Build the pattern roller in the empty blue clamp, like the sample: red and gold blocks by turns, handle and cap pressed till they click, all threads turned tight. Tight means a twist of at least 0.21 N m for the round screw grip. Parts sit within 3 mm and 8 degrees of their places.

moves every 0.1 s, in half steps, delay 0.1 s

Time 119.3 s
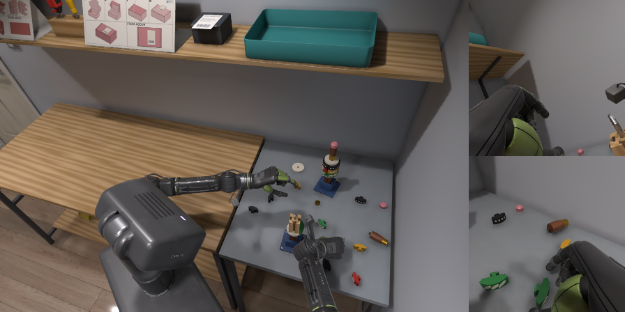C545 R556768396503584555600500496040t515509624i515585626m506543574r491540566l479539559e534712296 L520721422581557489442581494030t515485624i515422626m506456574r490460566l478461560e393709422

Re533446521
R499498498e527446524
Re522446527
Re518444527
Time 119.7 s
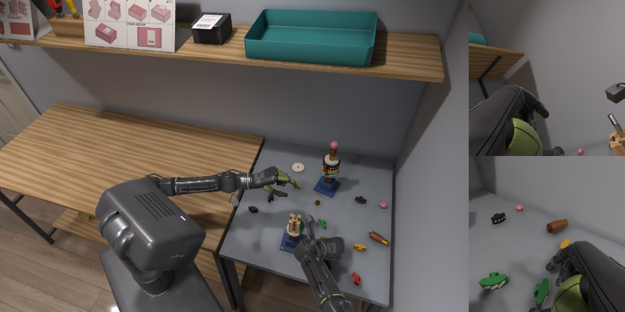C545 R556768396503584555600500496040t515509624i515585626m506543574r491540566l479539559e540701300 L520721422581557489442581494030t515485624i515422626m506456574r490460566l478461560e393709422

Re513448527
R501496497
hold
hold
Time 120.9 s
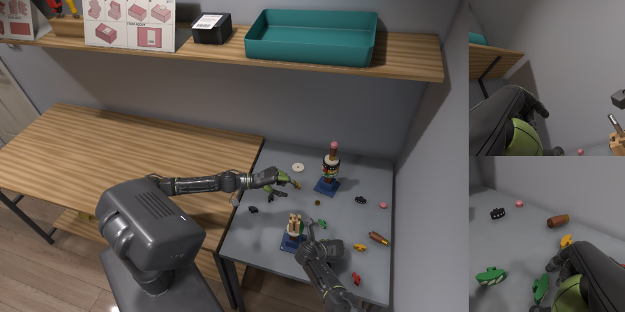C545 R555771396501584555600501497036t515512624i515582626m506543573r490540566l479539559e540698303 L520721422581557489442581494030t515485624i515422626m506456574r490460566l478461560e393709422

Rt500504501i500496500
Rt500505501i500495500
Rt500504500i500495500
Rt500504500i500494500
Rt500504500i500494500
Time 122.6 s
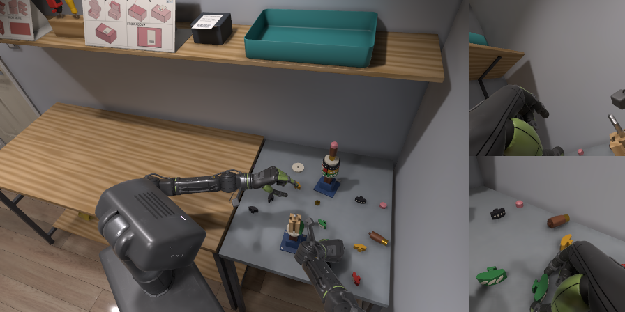C545 R555771396501584555600501497028t515517625i515575626m506543572r490541565l478539558e540698303 L520721422581557489442581494030t515485624i515422626m506456574r490460566l478461560e393709422

R495480496e503502494
R493460495e507500484
R484432488500502500500
R478408482
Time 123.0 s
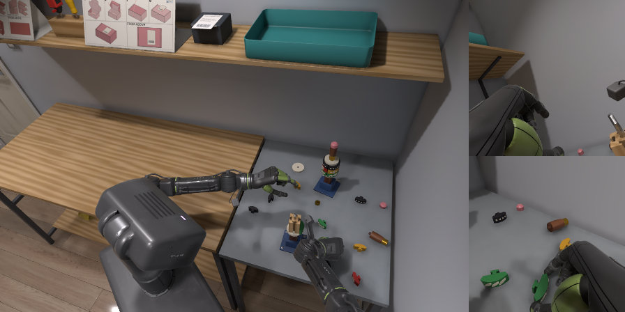C545 R554763395502584555600501496028t515517625i515575626m506543572r490541565l478539558e542696299 L520721422581557489442581494030t515485624i515422626m506456574r490460566l478461560e393709422

R471396477500506500500e526456485
R465392474500510500500e522454494
R455392473500514500500e515458503
R447394475500516500500e505464518
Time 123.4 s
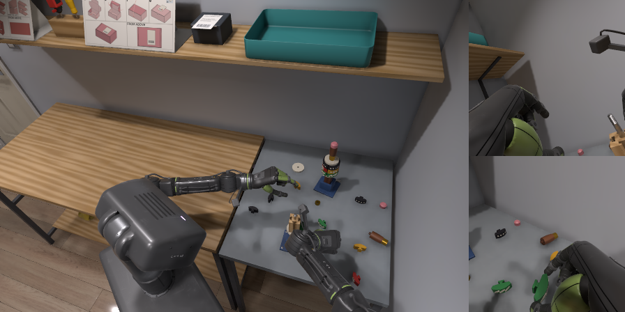C545 R546741390505584555599500489028t515517625i515575626m506543572r490541565l478539558e547687297 L520721422581557489442581494030t515485624i515422626m506456574r490460566l478461560e393709422

R434402485500518500500e494468538
R422412496500520500500e481476559
R415438512500516500500e467488574
R415466525498512501500e455502579
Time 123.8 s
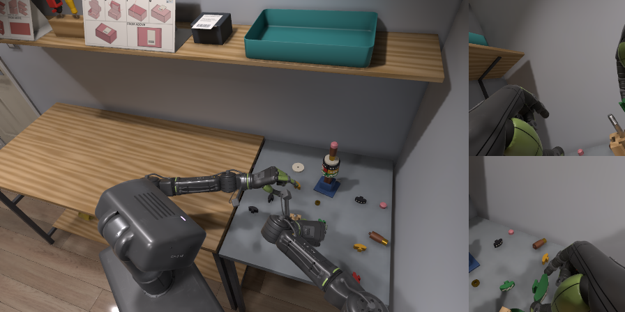C545 R531723389512584553597500477028t515517625i515575626m506543572r490541565l478539558e544682308 L520721422581557489442581494030t515485624i515422626m506456574r490460566l478461560e393709422

R435492528e458506563
R460508518500502500500
R483510507
hold
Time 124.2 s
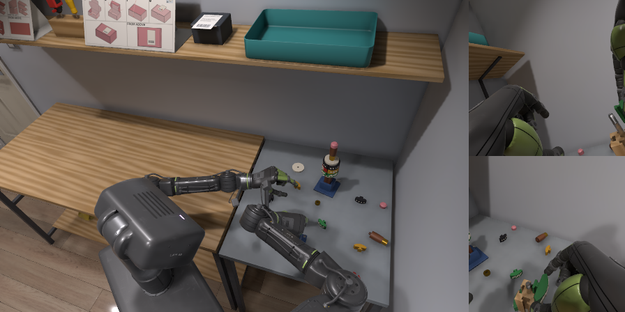C545 R521724394514584552596500474028t515517625i515575626m506543572r490541565l478539558e537684317 L520721422581557489442581494030t515485624i515422626m506456574r490460566l478461560e393709422

hold
hold
R499504494502498499500
R500510491503496498500
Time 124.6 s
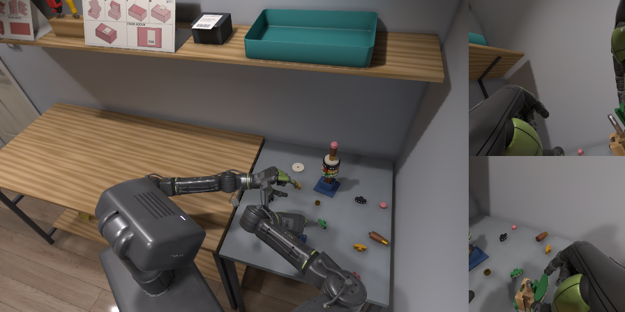C545 R521724393514584553597500474028t515517625i515575626m506543572r490541565l478539558e538684316 L520721422581557489442581494030t515485624i515422626m506456574r490460566l478461560e393709422

R502510492
R502506496
R501506497
R499504498
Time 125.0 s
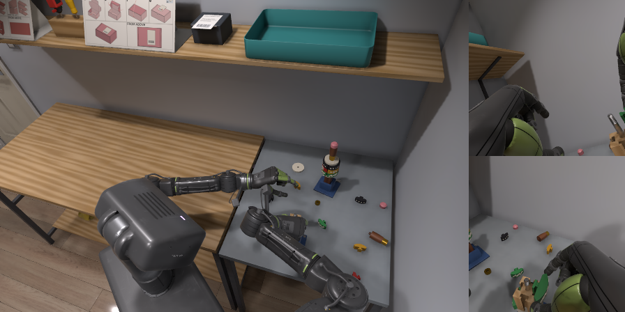C545 R521726393514583554597500476028t515517625i515575626m506543572r490541565l478539558e538685315 L520721422581557489442581494030t515485624i515422626m506456574r490460566l478461560e393709422

R498502497
hold
hold
hold
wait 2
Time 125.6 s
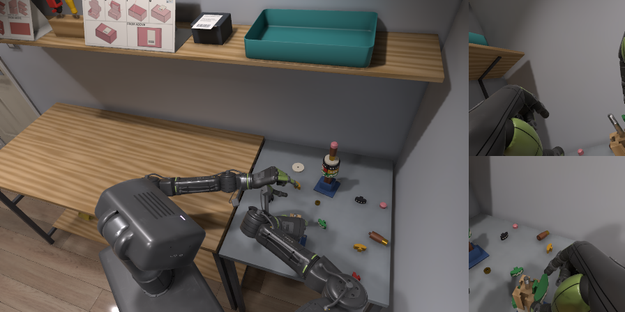C545 R521727393514583554597500476028t515517625i515575626m506543572r490541565l478539558e538686315 L520721422581557489442581494030t515485624i515422626m506456574r490460566l478461560e393709422

R501496497
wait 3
R501500497
R501502497
R501504497
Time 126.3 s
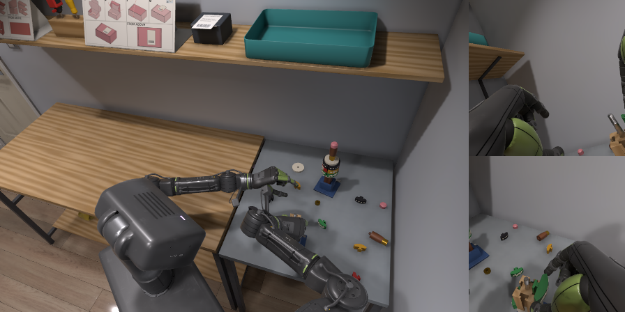C545 R522727393514583554597500476028t515517625i515575626m506543572r490541565l478539558e538686315 L520721422581557489442581494030t515485624i515422626m506456574r490460566l478461560e393709422

R499502498
R499504498
R498508497
R500518496
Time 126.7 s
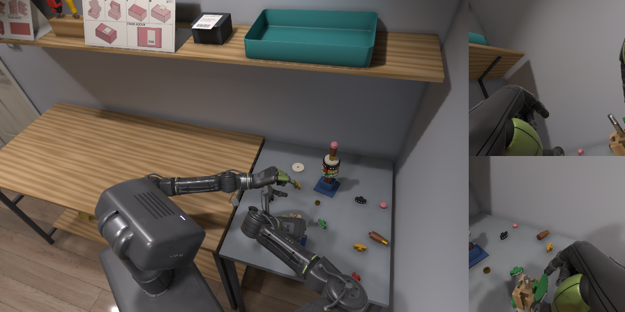C545 R522729393514583554597500476028t515517625i515575626m506543572r490541565l478539558e538687315 L520721422581557489442581494030t515485624i515422626m506456574r490460566l478461560e393709422

R501528497
R501538497503498501500e496514498
R499544498
R501540497
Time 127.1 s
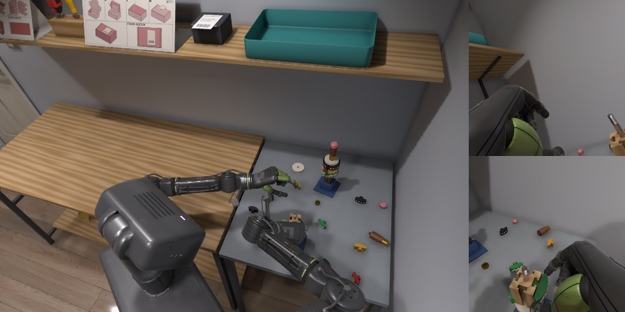C545 R522737393513583555597501476028t515517625i515575626m506543572r490541565l478539558e537690314 L520721422581557489442581494030t515485624i515422626m506456574r490460566l478461560e393709422

R498532497
R500516496
R499504498
hold
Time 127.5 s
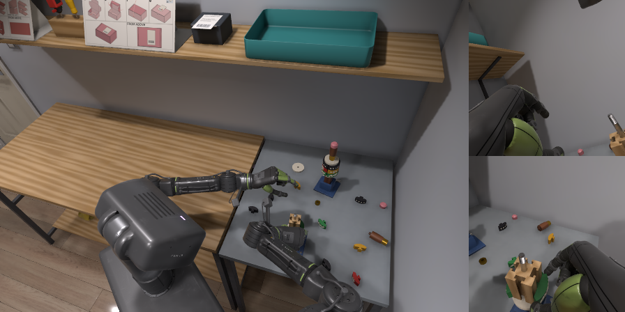C545 R522742393513583555597501476028t515517625i515575626m506543572r490541565l478539558e536693313 L520721422581557489442581494030t515485624i515422626m506456574r490460566l478461560e393709422

hold
Lt500506500i500495500
R500496496500502500500t500501500i500499500 Li500494500
Rt500499500i500501500
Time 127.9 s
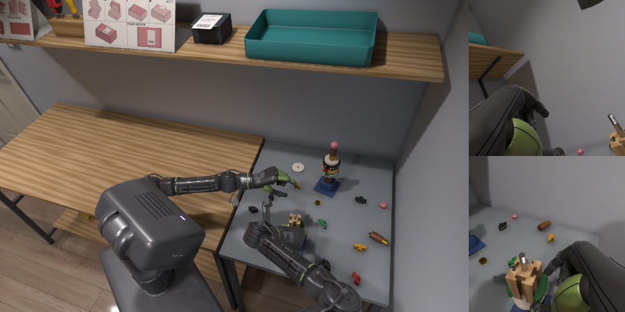C545 R522741393513583555597501476028t515517625i515575626m506543572r490541565l478539558e536693314 L520721422581557489442581494036t515489625i515418626m506456574r490460566l478461560e393709422

R500496496t500496500i500504500 L502498496500498500500
R500492484t500494500i500506500 L514502492498482508500
R503490468500498500500t500496500i500506500m500500501r500500501l500500501 L526504490495468515500
R509500444i500503500e520518454 L530504488492462518500
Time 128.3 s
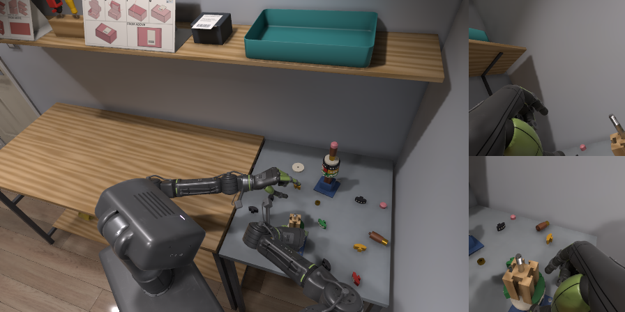C545 R522740390513583555597501476035t515512625i515581626m506543572r490541565l478539558e538693311 L523722422579561497439578485039t515490624i515416626m506456574r490460566l478461560e395712420

R515516425m500500502e522532434 L526504490493464516500
R515532413e517548417 L516502491496478509500
R513544410e512546412
R507546415e503546413
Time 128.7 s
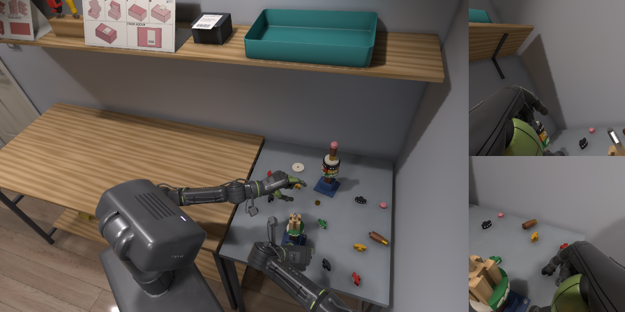C545 R525747372513583555597501476036t515512625i515582626m506543574r490541566l478539559e542701294 L527723421574567508437572472039t515490624i515416626m506456574r490460566l478461560e401718417

R504540426e495546418
R503528445e488540431
R504516463e487530450
R502506480
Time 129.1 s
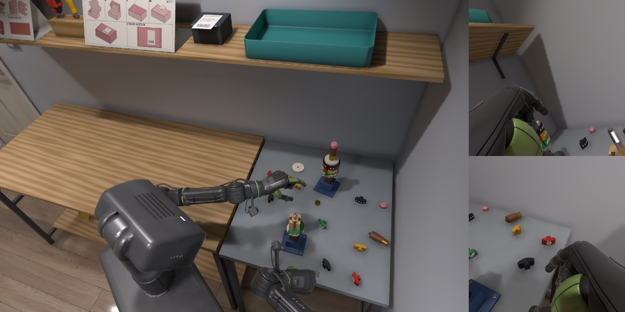C545 R526754360513583555597501476036t515512625i515582626m506543574r490541566l478539559e540710280 L527723421574567508437572472039t515490624i515416626m506456574r490460566l478461560e400717417

hold
hold
hold
hold
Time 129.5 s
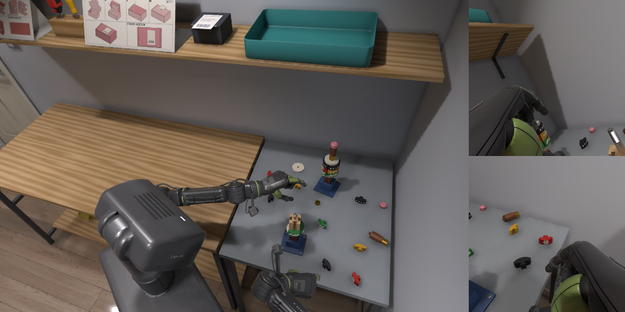C545 R526754360513583555597500476036t515512625i515582626m506543574r490541566l478539559e540710279 L527723421574567508437572472039t515490624i515416626m506456574r490460566l478461560e400717417

L501498497
L502498499
hold
hold
hold
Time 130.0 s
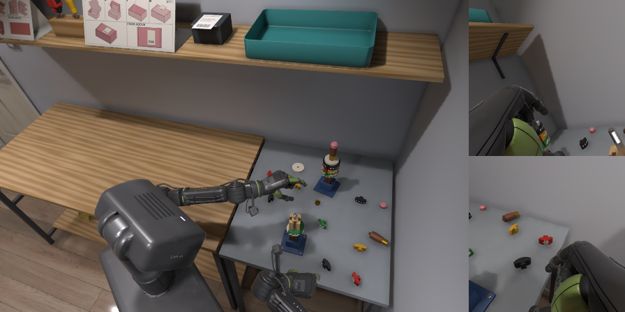C545 R527754360513583555597500476036t515512625i515582626m506543574r490541566l478539559e540710279 L527723421574567508437572472039t515490624i515416626m506456574r490460566l478461560e401717417

Le501490511
Le501474525
Le503464533
Le503460533
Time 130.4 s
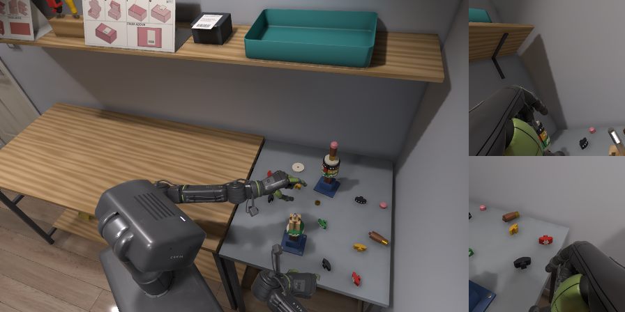C545 R526754360513583555597500476036t515512625i515582626m506543574r490541566l478539559e540710279 L527723421574567508437572472039t515490624i515416626m506456574r490460566l478461560e401713421

L498498497499500503500e504458532
Le506456531
Le508456530
Le510454529
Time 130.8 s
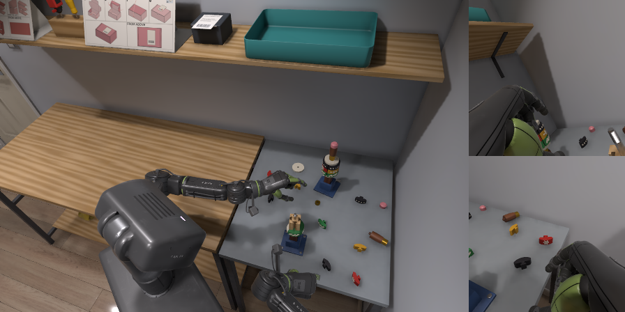C545 R526754360513583555597500476036t515512625i515582626m506543574r490541566l478539559e540710279 L527723421573568508436572472039t515490624i515416626m506456574r490460566l478461560e402704428

Le512456525
Le514456524
L499498498e516456523
L499498498e516456521
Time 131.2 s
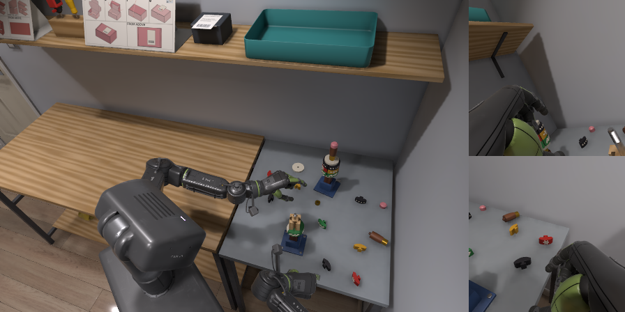C545 R526754360513583555597500476036t515512625i515582626m506543574r490541566l478539559e540710279 L527723421573568508436572472039t515490624i515416626m506456574r490460566l478461560e404694433

Le515456519
Le521458516
Le521456516
Le524456514
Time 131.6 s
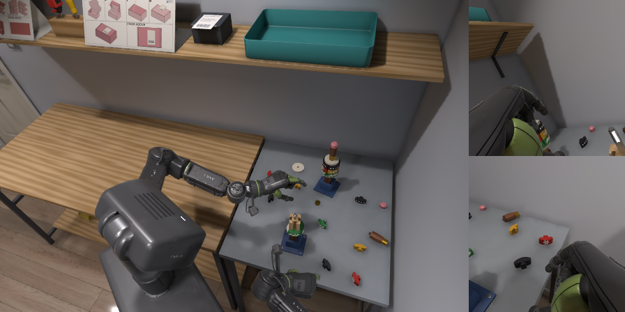C545 R526754360513583555597500476036t515512625i515582626m506543574r490541566l478539559e540710279 L527723421573568508437572472039t515490624i515416626m506456574r490460566l478461560e408685437

Le526454513
Le531454510
L500498496500498500500e530456508
Le529458506
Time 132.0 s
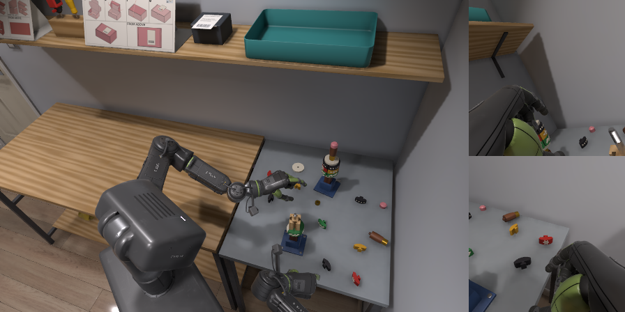C545 R526754360513583555597500476036t515512625i515582626m506543574r490541566l478539559e540710279 L527723421573567508437572472039t515490624i515416626m506456574r490460566l478461560e414675439

Le525466504
L499498498
hold
hold
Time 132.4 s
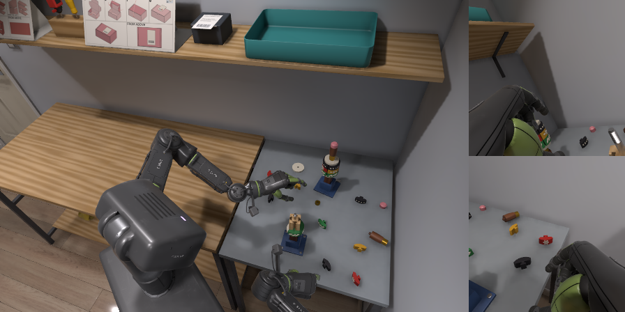C545 R526754360513583555597500476036t515512625i515582626m506543574r490541566l478539559e540710279 L527723421573567508437572472039t515490624i515416626m506456574r490460566l478461560e417671440

L519500496496486505500
L537504497491470512500
L557512499483452519500e602498485
L567520508477438520500e627502471
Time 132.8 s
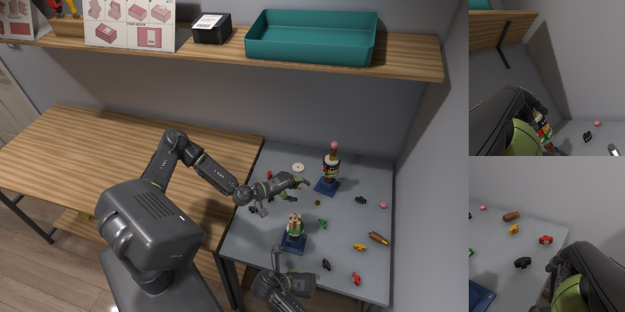C545 R526754360513583555597500476036t515512625i515582626m506543574r490541566l478539559e540710279 L536726422563576519441562448039t515490624i515416626m506456574r490460566l478461560e429671438

L566530511472432520500e630512458
L557538511469430518500e620524448
R497496499502500499500 L548544507468430512500
L541552504467430507500
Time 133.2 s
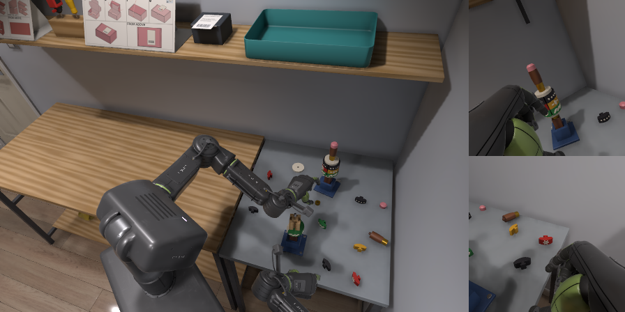C545 R527754360513583555597500476036t515512625i515582626m506543574r490541566l478539559e540711279 L546734425543586527466543416039t515490624i515416626m506456574r490460566l478461560e454676428

L536560498465430504500
L530566492465430499500e578552414
L522574485466430492500e567554408
L513580479470432487500e560552403
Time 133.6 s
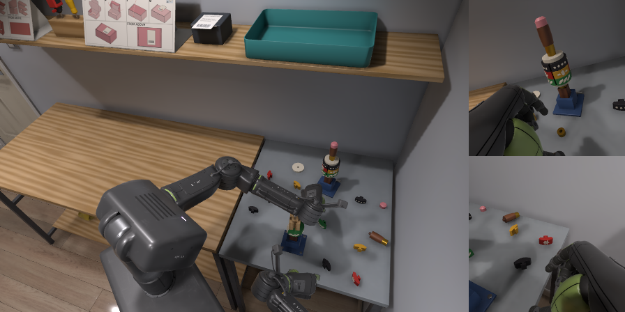C545 R527754360513582555597500476036t515512625i515582626m506543574r490541566l478539559e540710279 L553751422530593521521515403039t515490624i515416626m506456574r490460566l478461560e471687411

L504586475474438487500
L499578473479448487500
L494562478488468491500
L492540486
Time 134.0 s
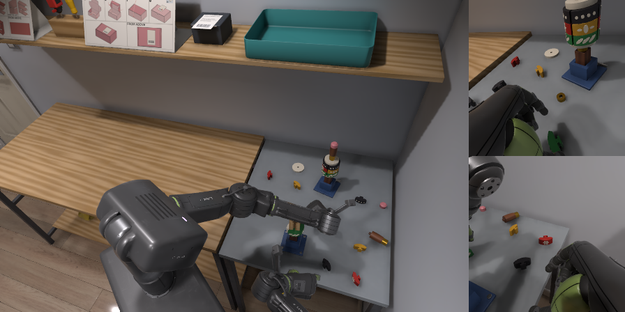C545 R527754359513582555597500476036t515512625i515582626m506543574r490541566l478539559e540710279 L553766417531593519550501414039t515490624i515416626m506456574r490460566l478461560e479696392

L494516494
hold
hold
hold
L497498499
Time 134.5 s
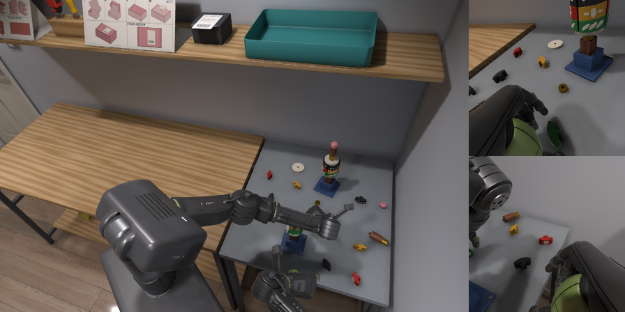C545 R527754360513582555597500476036t515512625i515582626m506543574r490541566l478539559e540710279 L553769416531593519551501414039t515490624i515416626m506456574r490460566l478461560e479698391

L498502501t500497500l500500499
L497512502499498498500m500500499r500500499
L497516502m500500501r499500500
L497514502m500500499r500500499
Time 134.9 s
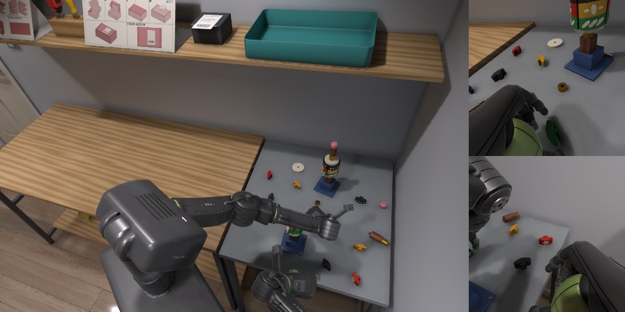C545 R527754360513582555597500476036t515512625i515582626m506543574r490541566l478539559e540710279 L553771417531593519552500414036t515488624i515416626m506456574r490460565l478461559e480699388

L497506499i500501500
Ll501499499
hold
Li500503500m500500501r500500501l500500501
Lt500499500i500500499l500500501
